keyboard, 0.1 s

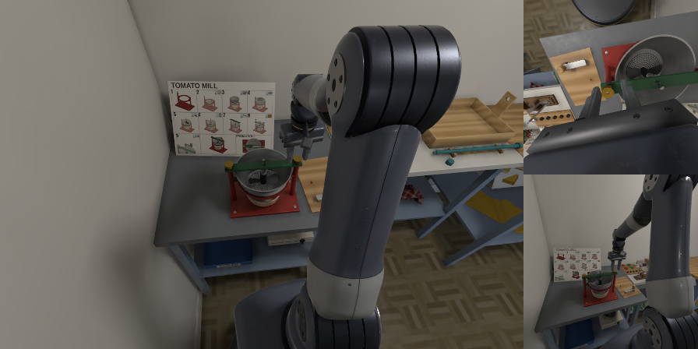R 107 538 503, -1 100 0, -97 -1 -26, 38. Base. Head -12 51. Camera 777, 0 78 63, 100 0 0

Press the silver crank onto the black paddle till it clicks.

> d15 f9 q11
